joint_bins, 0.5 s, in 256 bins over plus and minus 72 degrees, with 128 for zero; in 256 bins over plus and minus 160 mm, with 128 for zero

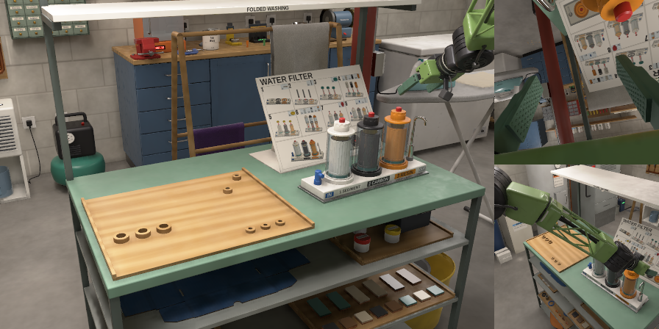R joints 18 30 99 85 23 78, 981 -199 252, 77 15 -62, -19 98 1, 88. Torso joints 546. Base. Camera -344 489 592, 92 -13 -38, -15 -99 0

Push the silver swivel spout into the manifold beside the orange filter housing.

124 123 120 61 134 196 255 128 128 128 128
